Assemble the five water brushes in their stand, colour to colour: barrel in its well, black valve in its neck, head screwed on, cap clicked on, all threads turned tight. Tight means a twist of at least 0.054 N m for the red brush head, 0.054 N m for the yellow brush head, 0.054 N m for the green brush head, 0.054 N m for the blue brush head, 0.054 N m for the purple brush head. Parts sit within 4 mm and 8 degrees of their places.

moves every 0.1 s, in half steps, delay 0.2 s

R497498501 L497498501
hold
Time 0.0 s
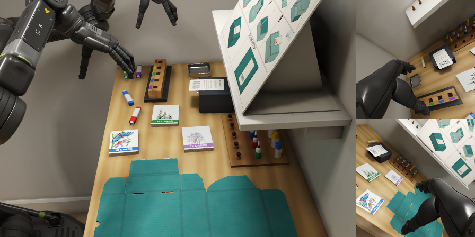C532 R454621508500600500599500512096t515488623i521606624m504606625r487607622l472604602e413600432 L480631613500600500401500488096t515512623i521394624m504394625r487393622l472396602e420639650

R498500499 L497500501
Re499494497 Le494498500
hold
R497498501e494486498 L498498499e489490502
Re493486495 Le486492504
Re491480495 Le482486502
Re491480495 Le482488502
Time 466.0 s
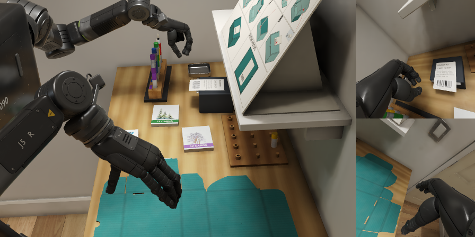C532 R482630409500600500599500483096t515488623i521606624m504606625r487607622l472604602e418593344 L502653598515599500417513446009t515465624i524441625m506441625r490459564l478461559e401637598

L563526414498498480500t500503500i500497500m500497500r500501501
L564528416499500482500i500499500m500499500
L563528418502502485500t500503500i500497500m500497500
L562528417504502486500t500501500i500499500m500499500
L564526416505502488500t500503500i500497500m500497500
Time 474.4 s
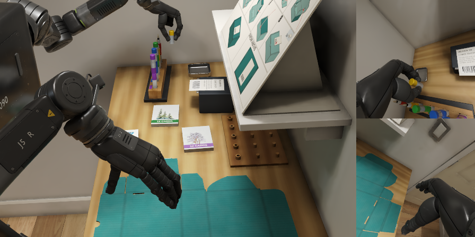C532 R482630409500600500599500483096t515488623i521606624m504606625r487607622l472604602e418593344 L489647626501600498413500451008t515463623i524440624m507440624r490457556l478458551e398631601

L458502546503496501500t504478491i497512496e477502497
L468512533503496501500
L482512520
L493504509500498500500
L500500500t502479491i498512495m499511494
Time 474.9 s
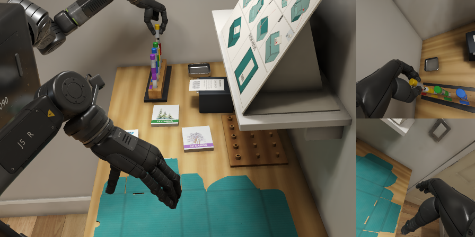C532 R481630409500600500599500483096t515488623i521606624m504606625r487607622l472604602e418593344 L477648640500600500415499448008t516463623i523440625m507440624r490457556l478458551e392632600

Lt502480492
Li498511495m499510495
hold
Lt502478491i498511496m499511495
L502498496t502477490i498512495m499512494
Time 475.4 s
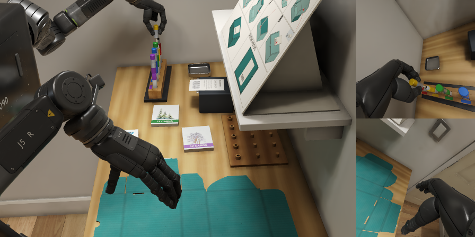C532 R481630409500600500599500483096t515488623i521606624m504606625r487607622l472604602e418593344 L477649641500600499415499447008t516464623i523440624m507440624r490457556l478458551e392632600

L505498492t502476489i498513495
hold
Lt502476489
Lt502476489i498514495m499513493
hold
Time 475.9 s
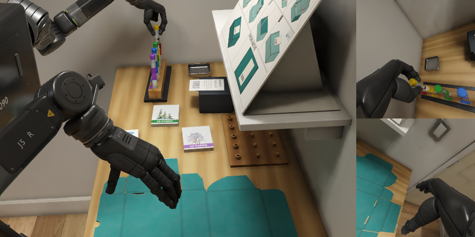C532 R481630409500600500599500483096t515488623i521606624m504606625r487607622l472604602e418593344 L477649640500600499415500447008t516463623i523440624m506440624r490457556l478458551e392632600

hold
L501506497
L499518498502500499500
L500528500t502477490m501512494
L502532499
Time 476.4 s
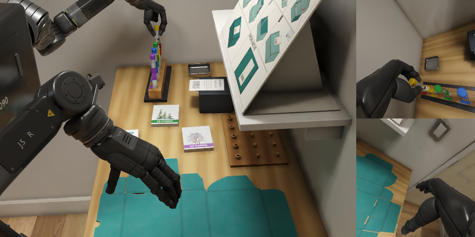C532 R481630409500600500599500483096t515488623i521606624m504606625r487607622l472604602e418593344 L477650640500600500415500447007t516462623i524440625m504441624r490457556l478458551e392633599

L501530497
L501522497t501478491i497513495m500511495
L501516497
L501514497t501481492i497511495m500510495
L501510497t501491497i499505498m500505498
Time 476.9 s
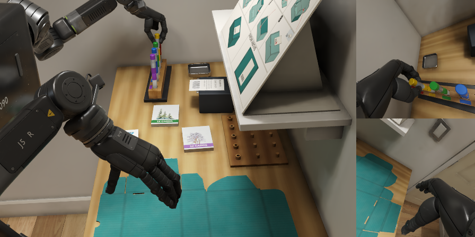C532 R481630409500600500599500483096t515488623i521606624m504606625r487607622l472604602e418593344 L477657640500600500415500447007t516463623i524440625m505440624r490457556l478458551e390636597

Lt501500500i501500500m501500500
Lt500501500i501499500m500499500
Lt500501499i500498500m500498500
Lt500501500i500498500m500498500
Lt500503500i500496500m500496500
